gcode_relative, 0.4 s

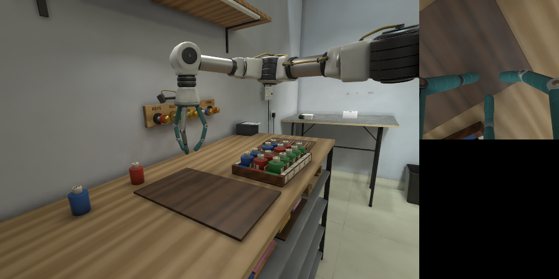R 431 -601 114, 3 -3 -100, -62 -79 1, 34, tips 0 -24 200, 20 12 199, -20 11 199. Base. Camera 691 25 303, -47 -85 -23, -87 49 -5

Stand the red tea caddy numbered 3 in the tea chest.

G91 G1 X82.1 Y-44.2 Z-3.6 A-0.6 B-1.1 C0.0 S33.8
